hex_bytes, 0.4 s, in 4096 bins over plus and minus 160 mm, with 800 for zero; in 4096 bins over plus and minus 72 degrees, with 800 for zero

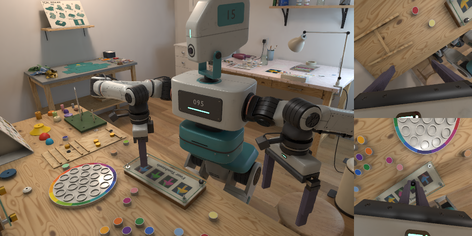R -137 525 744, 0 100 1, -13 -1 99, 16. L 270 491 500, 0 100 1, -31 -1 95, 128. Base. Camera 617, -1 43 90, 100 3 0

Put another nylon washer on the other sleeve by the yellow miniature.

4D543C800800800800EF4800800800800800800000800800800
